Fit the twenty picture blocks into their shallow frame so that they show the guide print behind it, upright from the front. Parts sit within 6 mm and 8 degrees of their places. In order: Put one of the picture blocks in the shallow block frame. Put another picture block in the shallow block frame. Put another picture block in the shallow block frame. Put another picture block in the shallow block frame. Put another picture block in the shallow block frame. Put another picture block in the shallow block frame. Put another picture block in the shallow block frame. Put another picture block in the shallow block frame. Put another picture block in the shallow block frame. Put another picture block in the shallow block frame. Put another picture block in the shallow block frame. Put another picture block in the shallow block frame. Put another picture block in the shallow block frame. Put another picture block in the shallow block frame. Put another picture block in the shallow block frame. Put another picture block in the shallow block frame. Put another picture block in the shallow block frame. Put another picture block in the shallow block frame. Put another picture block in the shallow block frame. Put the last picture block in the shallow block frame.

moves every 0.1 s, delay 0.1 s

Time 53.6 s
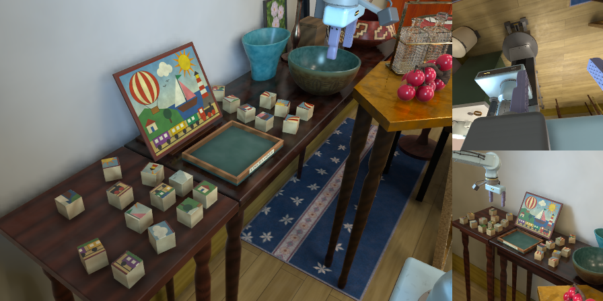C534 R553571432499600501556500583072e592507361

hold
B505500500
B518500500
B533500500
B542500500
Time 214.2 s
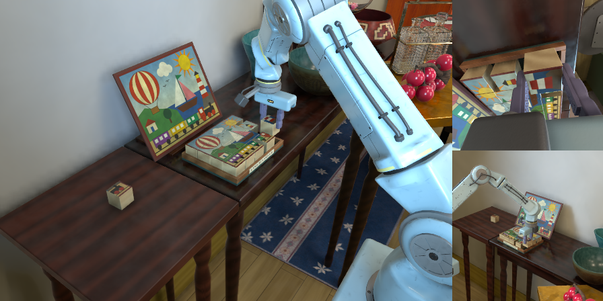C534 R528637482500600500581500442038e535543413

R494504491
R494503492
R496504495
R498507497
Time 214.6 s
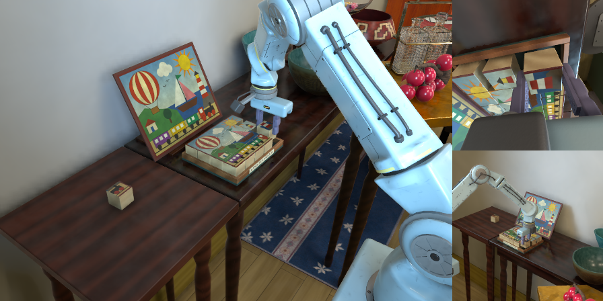C534 R526639479500600500581500442038e533543412

R498509500
R496509502
R494506504
R493504505
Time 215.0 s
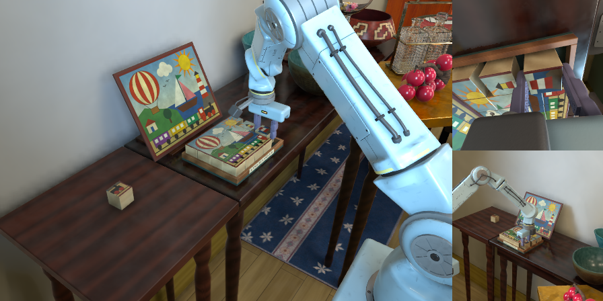C534 R524643479500600500581500442038e532545413

R494502504
R495502503
R497501502
hold
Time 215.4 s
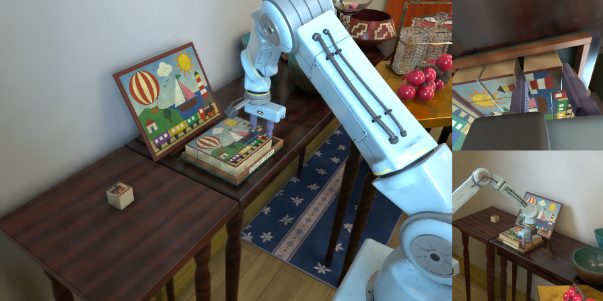C534 R522644481500600500581500442038e531547414

hold
R500501500500500500510
hold
hold
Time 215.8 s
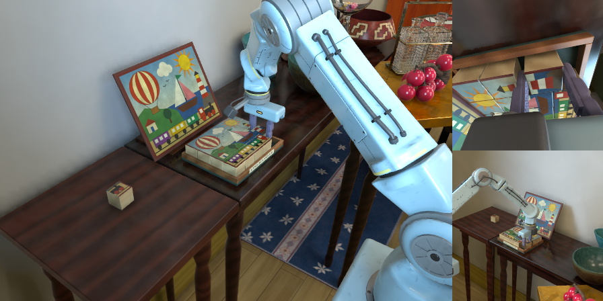C534 R522644481500600500581500442044e531547414

hold
hold
R500495500
R500489500
R500480501
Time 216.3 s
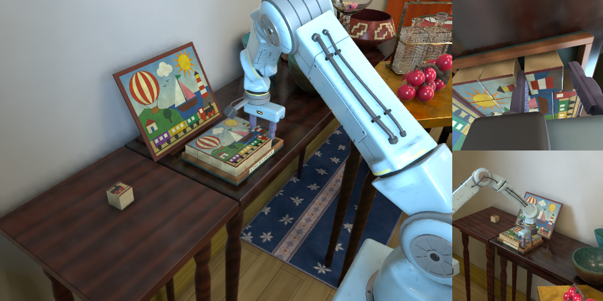C534 R522644481500600500581500442048e531547414

R500474501
R499476499500499500500e501490491
R497484497500498500500
R488491491500493500500
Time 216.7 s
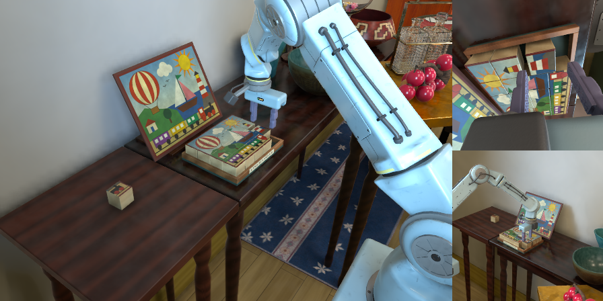C534 R522633480500600500582500442048e532542410

R479496482500488500500
R467499473500482500500
R458500465500476500500
R455500462500473500500
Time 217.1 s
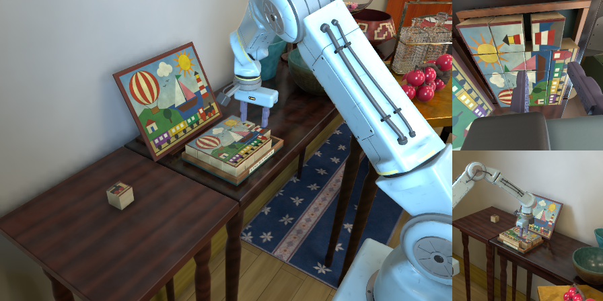C534 R510631471500600500593500462048e529538402

R453500460500472500500
R451500459500472500500
R452500460500472500500
R453500461500472501500
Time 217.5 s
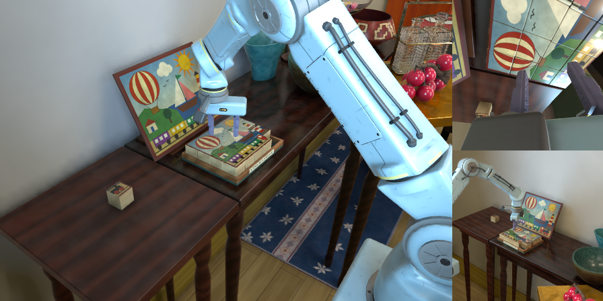C534 R492631455500600500600500499048e525537395

R452500460500472501500
R452500460500473500500
R452501459500472500500
R453504460500472500500
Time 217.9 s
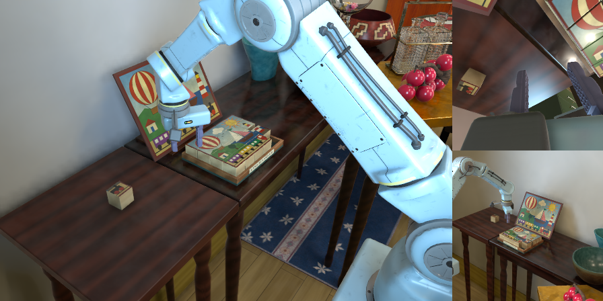C534 R471631437499600500591500541048e519538387

R453507461500473500500
R454510462500474500500
R458511465499476500500
R470509474499483500500
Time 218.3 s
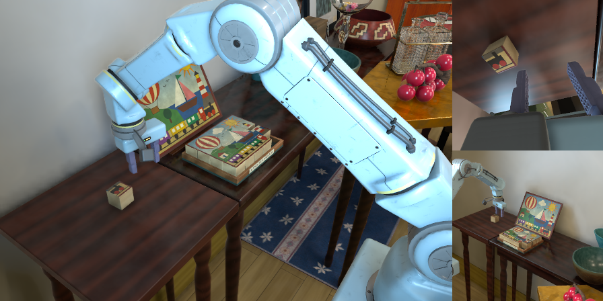C534 R451634419500600500567500574048e511543381

R481507484500489501500
R491503493500494501500
hold
hold
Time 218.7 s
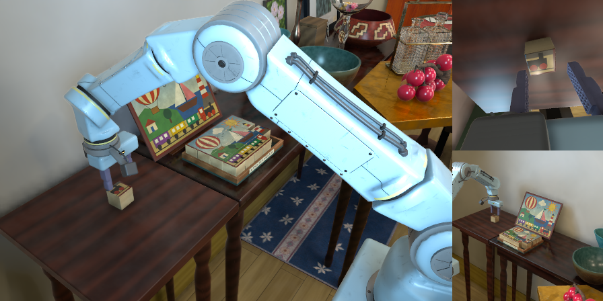C534 R442637411500600500551500586048e507549379

hold
R500505499
R500511498
R501513499
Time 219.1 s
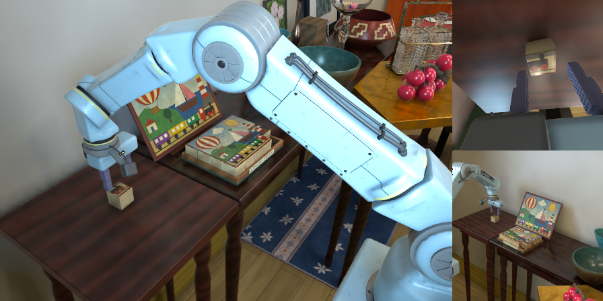C534 R441638411499600500551501586048e506549379

R501511501
R501507501
hold
hold
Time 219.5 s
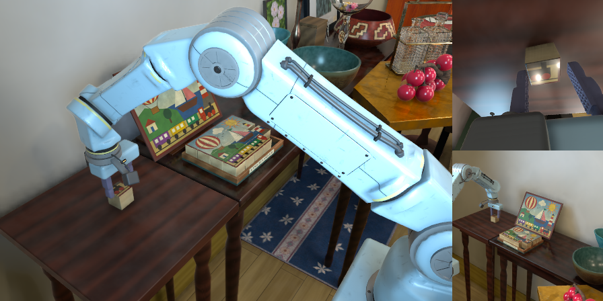C534 R442642411499600500551501586048e505551380

hold
R500500500500501500460
R500500500500501500460
R500500500500500500460
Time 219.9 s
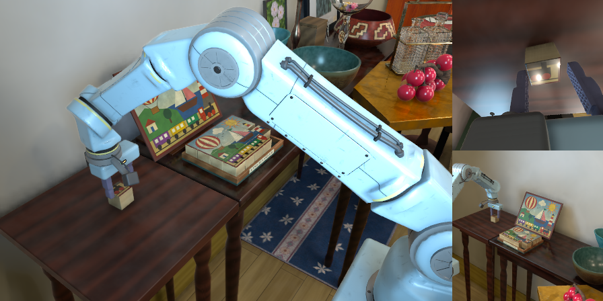C534 R442642410499600500552501585046e505551380

R500500500500500500460
hold
hold
R500499501
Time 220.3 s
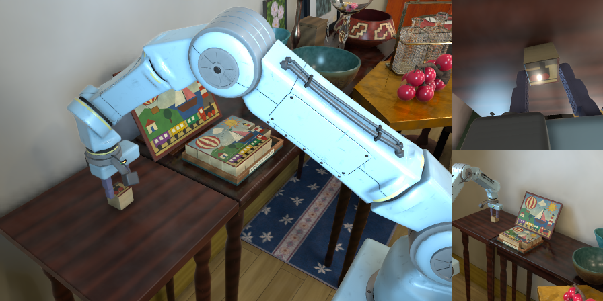C534 R442642410499600500552501585038e505551380

R502493502
R505484503
R516473510
R528467518
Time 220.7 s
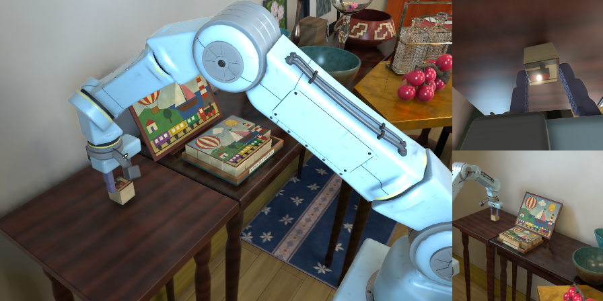C534 R444638412499600500552501585038e507549380

R541472526500501500500
R549481530
R552491532500501500500e528479510
R553497532
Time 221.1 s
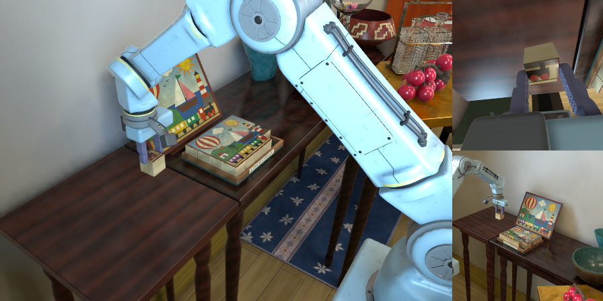C534 R462627424499600500553501585038e519536383

R552500531500501499500
R553500533500502499500
R552501531500502500500
R553500531
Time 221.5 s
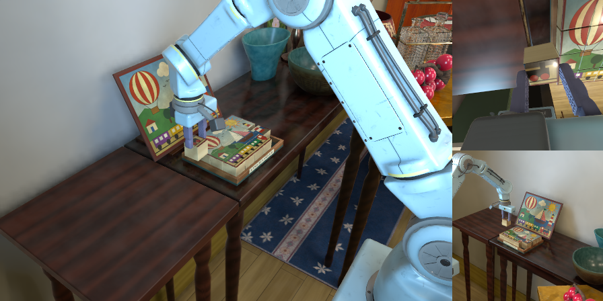C534 R485627439500600500555500584038e530530390

R553500532500501500500
R552500532500502500500
R553501532
R553502531500501500500
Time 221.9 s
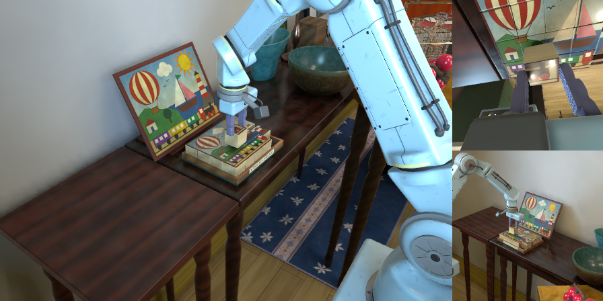C534 R512627455499600500557501582038e544527399

R550502530
R544502527500501499500
R532502519500502499500
R520502512
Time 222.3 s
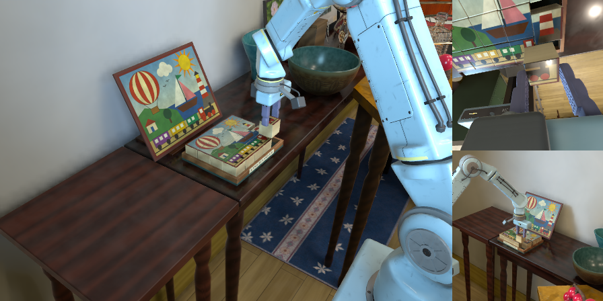C534 R530628466500600500558500581038e551527405

R509500506
hold
hold
hold
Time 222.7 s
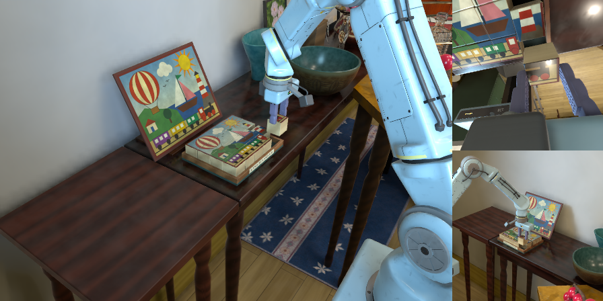C534 R533628468500600500559500581038e554528408

R500504499
R500509498
R500514498
R498515500
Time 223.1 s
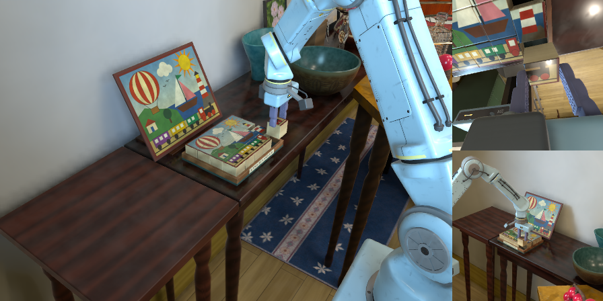C534 R533631468500600500559500581038e553528408

R494512502
R491508503
R491504503
R492503503
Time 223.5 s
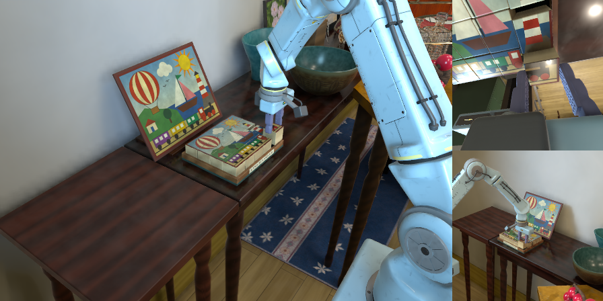C534 R530636469500600500559500581038e550532411

R495506502
R498508500
R499508500500500501500
R500507500
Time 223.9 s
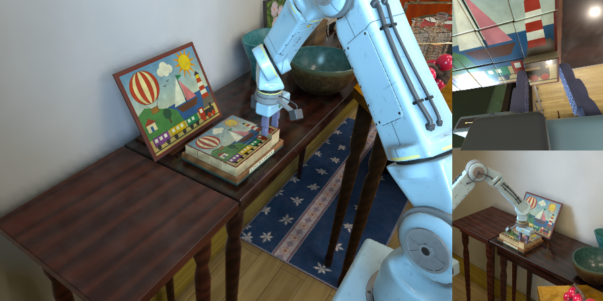C534 R529638469500600500559500581038e549533412

R500505499
hold
hold
R499502500
R499503500
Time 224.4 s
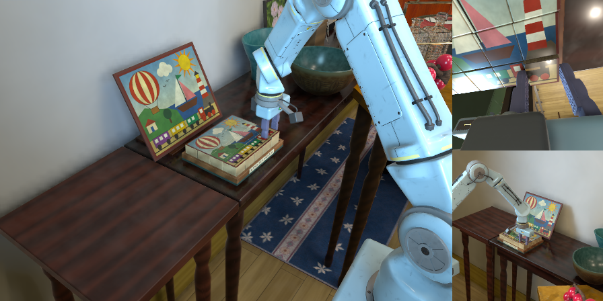C534 R529640469499600500559500581038e549534413

hold
hold
R499503500500500500510
hold
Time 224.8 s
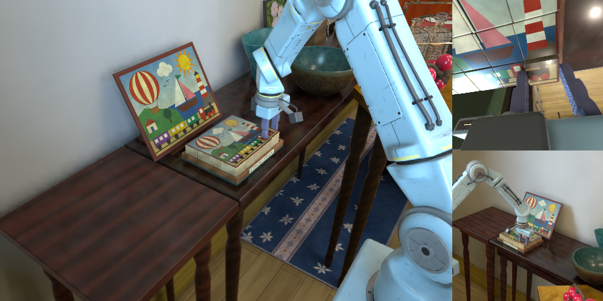C534 R529640469499600500559500581038e549534413

hold
hold
R499501500
R499497499
R500488499
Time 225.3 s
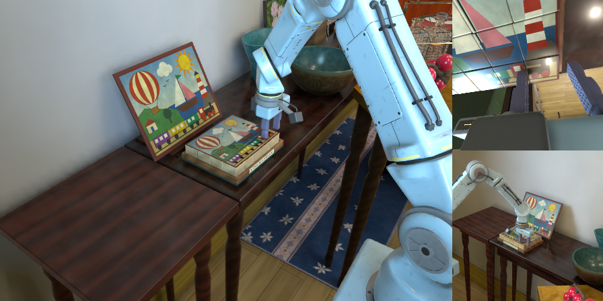C534 R529640469499600500559500581048e549534413

R502477499
R506471495
R513470490
R523468483
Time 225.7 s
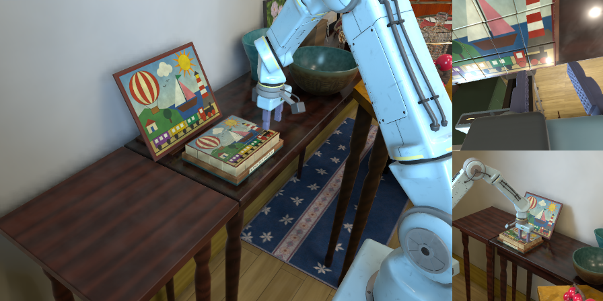C534 R529631468499600500559500581048e552529409

R532467477
R534471475
R532475476
R526482481
